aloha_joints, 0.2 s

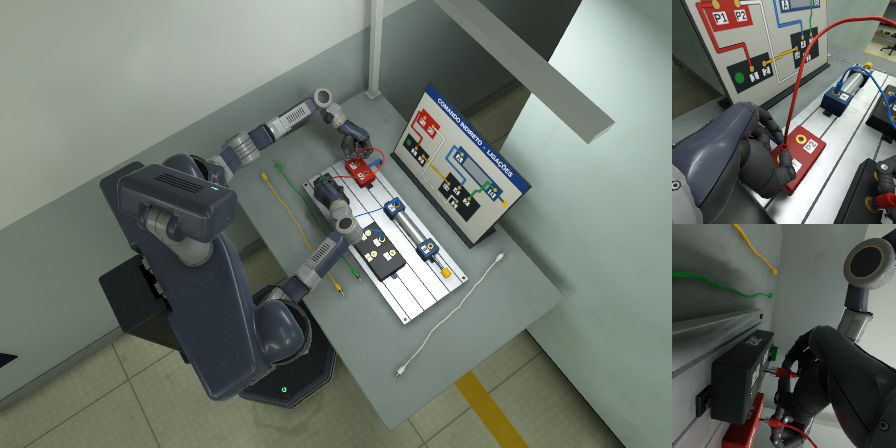R joints -76 27 63 80 43 -65 -142, 458 190 76, 68 54 -50, -55 82 13, 2, tips 15 34 106, 19 57 108, 7 45 62, -10 42 56, -22 42 51. L joints 39 54 -51 44 92 -79 -33, 576 212 73, -33 -55 -77, -85 53 -1, 2, tips 18 -34 106, 18 -58 108, 7 -45 62, -10 -43 56, -22 -42 51. Torso joints 644. Base. Camera 129 -418 1382, 18 34 -92, 83 -56 -4
[0.686, 0.944, -0.885, 0.763, 1.602, -1.373, -0.574, 0.03, 0.018, -0.034, 0.106, 0.018, -0.058, 0.108, 0.007, -0.045, 0.062, -0.010, -0.043, 0.056, -0.022, -0.042, 0.051, -1.329, 0.478, 1.098, 1.403, 0.759, -1.139, -2.480, 0.02, 0.015, 0.034, 0.106, 0.019, 0.057, 0.108, 0.007, 0.045, 0.062, -0.010, 0.042, 0.056, -0.022, 0.042, 0.051, 0.644, 0.000, 0.000, 0.000]

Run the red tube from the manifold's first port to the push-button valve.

[0.679, 0.945, -0.883, 0.746, 1.603, -1.371, -0.584, 0.00, 0.018, -0.039, 0.104, 0.019, -0.053, 0.105, 0.007, -0.044, 0.063, -0.010, -0.043, 0.056, -0.022, -0.042, 0.051, -1.323, 0.479, 1.097, 1.388, 0.761, -1.136, -2.490, 0.00, 0.016, 0.040, 0.103, 0.020, 0.050, 0.104, 0.007, 0.045, 0.062, -0.010, 0.042, 0.056, -0.021, 0.041, 0.052, 0.644, 0.000, 0.000, 0.000]
